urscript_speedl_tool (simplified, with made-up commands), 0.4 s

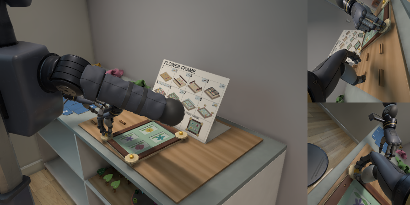R -250 693 1100, 0 100 0, -79 0 62, 13, tips 15 32 124, 24 60 126, 6 60 125, -10 40 66, -22 39 59. L -309 671 1285, 50 82 28, -84 38 39, 48, tips 15 -15 124, 23 -78 125, 6 -79 125, -10 -40 66, -21 -39 60. Base. Camera 748, -2 44 90, 100 5 0

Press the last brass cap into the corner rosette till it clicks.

right: speedl(in_tool([0.000, 0.000, 0.000, 0.00, 0.00, 0.00]), a=5)
right: rq_move(255)
right: set_thumb([0.000, 0.010, -0.004])
right: set_index([-0.001, -0.008, -0.003])
right: set_middle([0.000, -0.007, -0.004])
right: set_ring([0.000, 0.000, 0.000])
right: set_little([0.000, 0.000, 0.000])
left: speedl(in_tool([0.000, 0.000, 0.000, 0.00, 0.00, 0.00]), a=5)
left: rq_move(125)
left: set_thumb([0.000, 0.000, 0.000])
left: set_index([0.000, 0.000, 0.000])
left: set_middle([0.000, 0.000, 0.000])
left: set_ring([0.000, 0.000, 0.000])
left: set_little([0.000, 0.000, 0.000])
set_base([0.000, 0.000, 0.000])
